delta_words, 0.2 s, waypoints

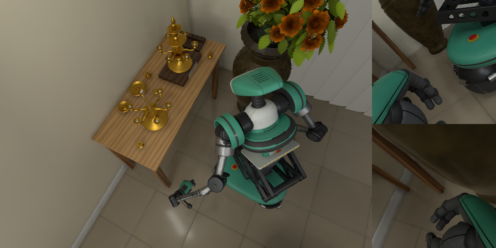R 309 1586 883, -93 36 6, 20 37 91, 16, tips 16 46 122, 19 80 126, 4 73 125, -9 31 79, -18 32 71. L -106 1656 316, 20 97 17, -51 25 -83, 24, tips 14 -27 124, 24 -66 125, 7 -66 125, -10 -40 66, -22 -40 60. Base. Camera 2022, -8 89 44, 100 9 0

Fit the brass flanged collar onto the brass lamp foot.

R right 21 down 25 near 4 tipnear 2 ccw 2 tipright 10 open 1t500500500i500500500m500500500r500500499l501500500 L right 0 open 1t500500500i500499500r500500500l500500500 B500500500
